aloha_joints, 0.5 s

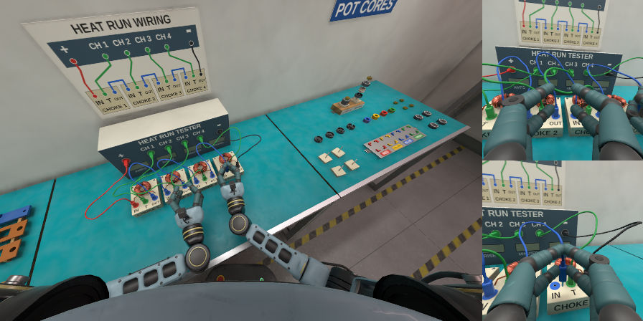R joints 2 6 -55 88 82 41 13, 486 57 107, 96 25 7, 25 -97 3, 0, tips 18 -2 130, 19 6 132, -19 11 130, -19 -10 130. L joints -8 38 -61 117 98 87 13, 384 197 119, 93 36 3, 36 -93 5, 23, tips 18 20 131, 19 -20 131, -19 -20 131, -19 20 131. Torso joints 736. Base. Head 0 53. Camera 126 1 629, 60 0 -80, 0 -100 0
[-0.136, 0.660, -1.073, 2.050, 1.709, 1.518, 0.221, 0.21, 0.018, 0.020, 0.131, 0.019, -0.020, 0.131, -0.019, -0.020, 0.131, -0.019, 0.020, 0.131, 0.040, 0.107, -0.962, 1.530, 1.427, 0.719, 0.225, 0.00, 0.018, -0.002, 0.130, 0.019, 0.006, 0.132, -0.019, 0.011, 0.130, -0.019, -0.010, 0.130, 0.736, 0.000, 0.000, 0.000, -0.001, 0.920]

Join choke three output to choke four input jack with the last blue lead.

[-0.090, 0.719, -1.091, 2.086, 1.755, 1.437, 0.239, 0.21, 0.018, 0.020, 0.131, 0.019, -0.020, 0.131, -0.019, -0.020, 0.131, -0.019, 0.020, 0.131, 0.122, 0.004, -0.961, 1.360, 1.441, 0.698, 0.237, 0.00, 0.019, 0.033, 0.099, 0.019, -0.042, 0.075, -0.019, -0.037, 0.081, -0.019, 0.037, 0.081, 0.737, 0.000, 0.000, 0.000, -0.002, 0.919]
